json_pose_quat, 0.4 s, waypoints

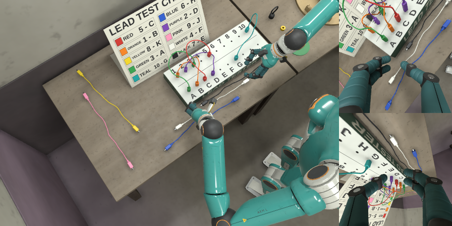R 458 -49 140, 36 34 -87, -68 73 0, 35, tips 0 -27 146, 12 26 147, -12 26 147. L 512 213 116, 47 -36 -81, -88 -30 -37, 21, tips 0 19 145, 12 -18 146, -12 -18 147. Base. Camera 320 608 1351, 21 -24 -95, -77 -64 0
{"right": {"position": [0.458, -0.049, 0.140], "rotation": [0.239, -0.354, 0.899, 0.096], "gripper": 0.035, "thumb": [0.000, -0.027, 0.146], "index": [0.012, 0.026, 0.147], "middle": [-0.012, 0.026, 0.147]}, "left": {"position": [0.512, 0.213, 0.116], "rotation": [0.006, -0.743, 0.593, -0.309], "gripper": 0.021, "thumb": [0.000, 0.019, 0.145], "index": [0.012, -0.018, 0.146], "middle": [-0.012, -0.018, 0.147]}, "base": [0.000, 0.000, 0.000]}

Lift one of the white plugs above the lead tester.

{"right": {"index": [0.012, 0.025, 0.147], "middle": [-0.012, 0.025, 0.147]}, "left": {"position": [0.524, 0.250, 0.110], "rotation": [0.020, -0.691, 0.703, -0.169], "gripper": 0.022, "thumb": [0.000, 0.022, 0.145], "index": [0.012, -0.020, 0.146], "middle": [-0.012, -0.020, 0.147]}}
